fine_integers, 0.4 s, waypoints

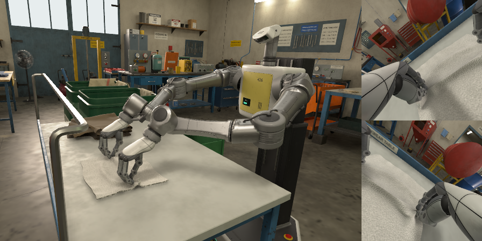R 860 18 827, 3 0 -100, 99 14 3, 0, tips 18 46 132, 26 62 136, 7 61 135, -11 56 131. L 828 238 827, 4 1 -100, -99 -14 -4, 0, tips 19 -51 131, 25 -60 135, 6 -59 134, -11 -57 131. Base. Camera 983 970 1236, -40 -88 -26, -91 40 4
85984,1805,82741,20465,23554,370,0,1800,4626,13232,2595,6238,13551,651,6116,13480,-1087,5636,13125,82809,23835,82745,-23531,20375,-334,0,1894,-5142,13128,2530,-5995,13487,615,-5908,13376,-1094,-5666,13129,0,0,0

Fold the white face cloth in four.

86027,1738,82674,20459,23543,369,877,1635,3700,13457,2438,6345,13580,666,6270,13535,-1131,6287,13123,82793,23881,82664,-23536,20357,-325,837,1663,-3722,13462,2518,-6301,13488,618,-6253,13489,-1094,-6337,13128,0,-23,-4
